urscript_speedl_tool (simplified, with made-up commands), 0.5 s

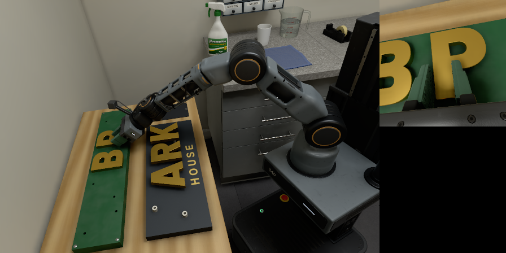R -317 620 678, -80 59 -10, -12 0 99, 27. Base. Camera 1523, -6 65 75, 100 9 0

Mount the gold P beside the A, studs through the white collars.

speedl(in_tool([0.034, 0.002, -0.023, 0.00, 0.00, 0.00]), a=5)
rq_move(255)
set_base([0.000, 0.000, 0.000])
